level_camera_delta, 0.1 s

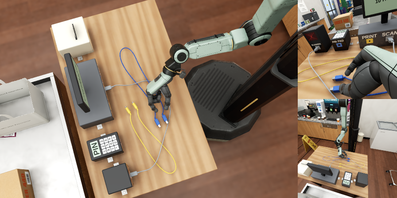R 58 1364 317, 19 66 -72, -98 6 -20, 13, tips 20 33 149, 21 79 150, 8 53 90, -13 49 80. Base. Camera 1423, 0 97 25, 100 0 0

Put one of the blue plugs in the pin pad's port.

R510516483500500500499t500500500i500501500m500500500r500500500 B500500500
